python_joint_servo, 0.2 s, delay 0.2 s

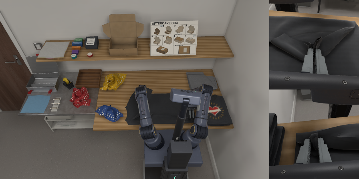R joints 3 56 -7 89 -13 90 9, 333 -232 830, -83 1 -56, 1 100 0, 16. L joints 1 66 -11 65 -11 104 2, 419 239 832, -83 1 -55, 1 100 0, 4. Torso joints 489. Base. Camera -720 259 2449, 66 3 -75, 1 -100 -3
right.servo_j([0.050, 0.982, -0.117, 1.553, -0.227, 1.576, 0.154])
right.gripper.move(0.016)
left.servo_j([0.011, 1.160, -0.197, 1.129, -0.184, 1.821, 0.034])
left.gripper.move(0.004)
torso.move(0.489)
base.move(0.000, 0.000, 0.000)

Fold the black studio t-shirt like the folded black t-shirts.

right.servo_j([0.049, 0.983, -0.117, 1.553, -0.226, 1.575, 0.155])
right.gripper.move(0.022)
left.servo_j([0.011, 1.161, -0.197, 1.125, -0.184, 1.824, 0.034])
left.gripper.move(0.021)
